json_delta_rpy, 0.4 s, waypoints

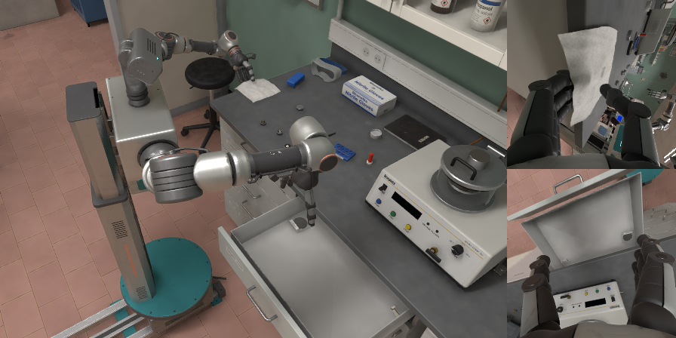R 410 -484 1157, 0 0 -100, 0 100 0, 126, tips 0 -75 145, 23 74 147, 0 74 147, -23 74 147. L 586 473 919, 21 -84 -50, 12 -49 86, 25, tips 0 22 145, 23 -21 146, 0 -21 146, -23 -21 146. Base. Camera 28 -1186 2056, 23 67 -70, 95 -32 1

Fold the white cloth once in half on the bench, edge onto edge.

{"left": {"position": {"x": -0.7, "y": 2.9, "z": -1.1}, "grip": 0.08, "thumb": {"thumb_x": 0.0, "thumb_y": -7.9, "thumb_z": 0.0}, "index": {"index_x": 0.0, "index_y": 7.8, "index_z": 0.0}, "middle": {"middle_x": 0.0, "middle_y": 7.8, "middle_z": 0.0}, "ring": {"ring_x": 0.0, "ring_y": 7.8, "ring_z": 0.0}}, "base": {"forward": -0.1, "left": 0.0, "turn_left": 0.0}}
